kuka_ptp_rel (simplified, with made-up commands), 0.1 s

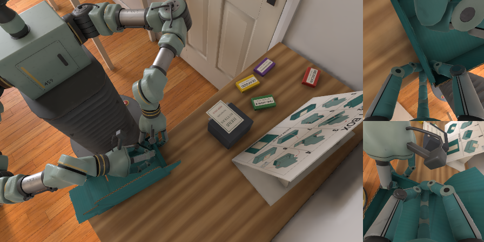R joints 84 22 -72 86 -103 63 -123, 600 78 105, 23 76 -61, 96 -26 3, 2, tips 0 -6 147, 12 -6 144, -5 6 146. L joints 105 39 -103 104 -107 74 -51, 544 125 30, 23 -27 -93, -12 -96 25, 12, tips 0 22 147, 9 -4 145, -8 -6 145. Torso joints 204. Base. Camera 854 57 804, -37 23 -90, 65 76 -7

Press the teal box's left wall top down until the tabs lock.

R: GRIP(0.0)
L: GRIP(10.3)
L: SET_middle({middle_x -0.2, middle_y 0.7, middle_z -1.0})
